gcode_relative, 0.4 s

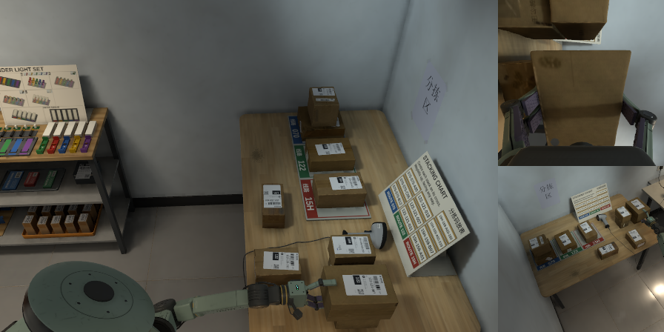R 753 -259 147, 66 -75 -2, 2 -1 100, 108. Base. Camera -2 -504 1438, 57 45 -69, 61 -79 -1

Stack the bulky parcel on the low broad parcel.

G91 G1 X-2.5 Y3.4 Z45.8 A-0.3 B-0.6 C0.0 S102.1
